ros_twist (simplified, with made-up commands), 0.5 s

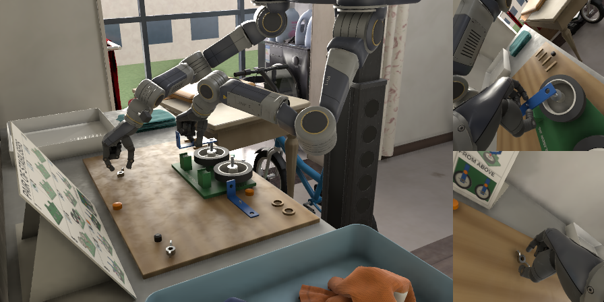R 653 -142 44, 0 0 -100, 98 -17 0, 21, tips 15 21 124, 15 69 125, 6 44 74, -10 40 66, -21 39 59. L 442 -63 93, 16 -4 -99, -2 100 -4, 11, tips 15 -29 107, 18 -65 108, 6 -45 63, -10 -43 56, -22 -42 51. Base. Camera 876 1076 555, -40 -84 -37, -90 44 -3

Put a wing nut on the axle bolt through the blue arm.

right_twist: {linear: {x: -0.001, y: 0.002, z: -0.009}, angular: {x: 0.00, y: 0.00, z: 0.00}}
right_gripper: {position: 0.018}
right_thumb: {thumb_x: 0.000, thumb_y: 0.002, thumb_z: 0.001}
right_index: {index_x: 0.000, index_y: 0.004, index_z: 0.001}
right_middle: {middle_x: 0.000, middle_y: 0.000, middle_z: 0.002}
right_ring: {ring_x: 0.000, ring_y: 0.000, ring_z: 0.000}
right_little: {little_x: -0.001, little_y: 0.000, little_z: 0.002}
left_twist: {linear: {x: 0.000, y: 0.000, z: 0.000}, angular: {x: 0.00, y: 0.00, z: 0.00}}
left_gripper: {position: 0.000}
left_thumb: {thumb_x: 0.000, thumb_y: 0.000, thumb_z: 0.000}
left_index: {index_x: 0.000, index_y: 0.000, index_z: 0.000}
left_middle: {middle_x: 0.000, middle_y: 0.000, middle_z: 0.000}
left_ring: {ring_x: 0.000, ring_y: 0.000, ring_z: 0.000}
left_little: {little_x: 0.000, little_y: 0.000, little_z: 0.000}
cmd_vel: {linear: {x: 0.000, y: 0.000}, angular: {z: 0.000}}
